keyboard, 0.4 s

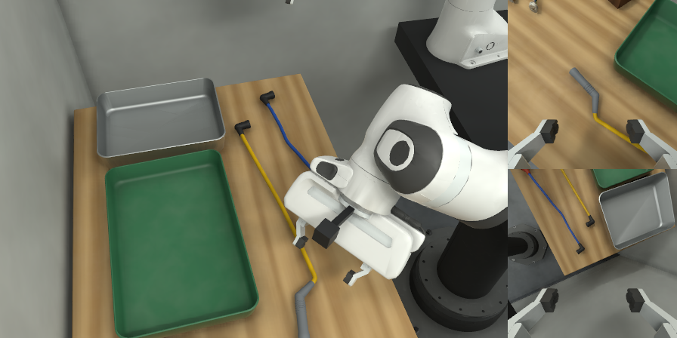R 14 510 861, -20 94 -29, -97 -15 16, 80. L 98 675 385, -45 76 -46, -76 -6 65, 80. Camera 1557, -1 77 64, 100 2 0

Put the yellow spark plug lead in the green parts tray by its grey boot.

L> a3 f6 w5 k3 e7 l2
